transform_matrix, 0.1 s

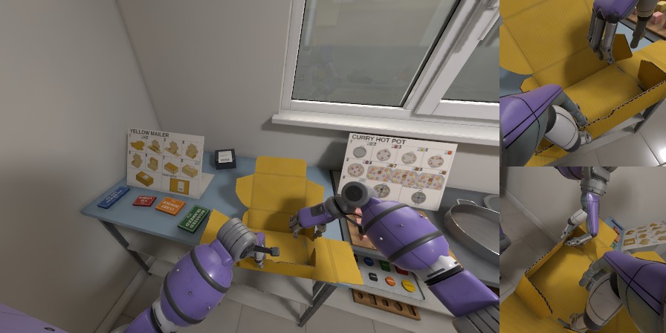R 487 -90 870, 4 -1 -100, -13 99 -1, 47, tips 15 16 124, 21 78 125, 4 78 125, -12 79 122. L 382 43 835, -24 -22 -95, -97 -4 26, 0, tips 15 -38 124, 22 -51 125, 4 -51 124, -13 -50 122. Base. Camera 139 21 1395, 78 19 -60, 24 -97 0
right matrix: -0.990 -0.133 0.039 0.487 -0.133 0.991 -0.006 -0.090 -0.037 -0.011 -0.999 0.870; gripper: 0.047; thumb: 0.015 0.016 0.124; index: 0.021 0.078 0.125; middle: 0.004 0.078 0.125; ring: -0.012 0.079 0.122
left matrix: 0.090 -0.966 -0.242 0.382 -0.975 -0.036 -0.218 0.043 0.202 0.255 -0.946 0.835; gripper: 0.000; thumb: 0.015 -0.038 0.124; index: 0.022 -0.051 0.125; middle: 0.004 -0.051 0.124; ring: -0.013 -0.050 0.122
base: 0.000 0.000 0.000

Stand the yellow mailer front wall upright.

right matrix: -0.974 -0.219 0.064 0.500 -0.219 0.976 0.005 -0.118 -0.064 -0.009 -0.998 0.894; gripper: 0.040; thumb: 0.015 0.017 0.124; index: 0.021 0.076 0.125; middle: 0.004 0.077 0.125; ring: -0.012 0.073 0.122
left matrix: 0.092 -0.965 -0.244 0.381 -0.975 -0.038 -0.218 0.043 0.201 0.258 -0.945 0.835; thumb: 0.019 -0.069 0.109; index: 0.020 -0.037 0.118; middle: 0.004 -0.047 0.122; ring: -0.011 -0.041 0.118
